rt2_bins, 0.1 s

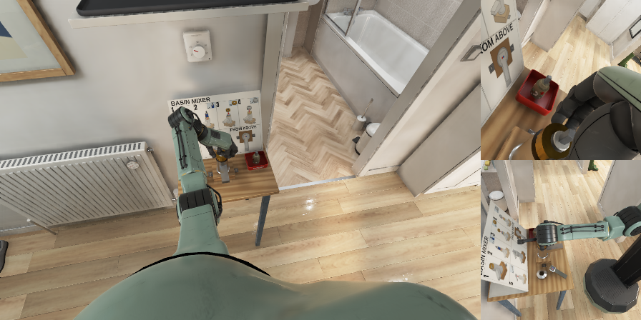R 671 -267 993, 2 0 -100, -40 -92 0, 43, tips 19 24 149, 30 86 150, 8 86 150, -13 52 67. Camera 95 -37 1758, 53 -30 -80, -49 -87 0

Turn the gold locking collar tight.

0 128 128 128 129 129 110 164 128 125 128 129 129 128 128 129 128 128 128 128
